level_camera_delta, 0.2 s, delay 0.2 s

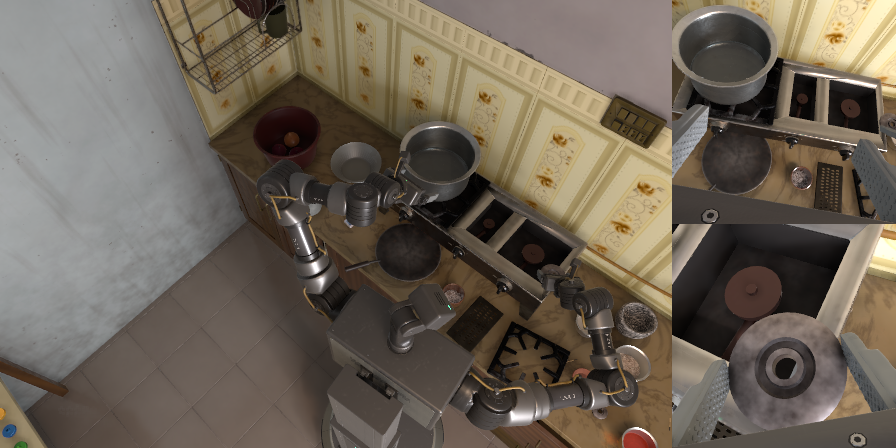R 643 1615 725, 10 74 66, 99 0 -15, 84. L 156 1177 818, 53 66 53, 71 0 -71, 110. Base. Camera 2692, -5 86 51, 100 6 0

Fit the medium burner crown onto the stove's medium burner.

R484516598500482500495 L499500499 B500500500
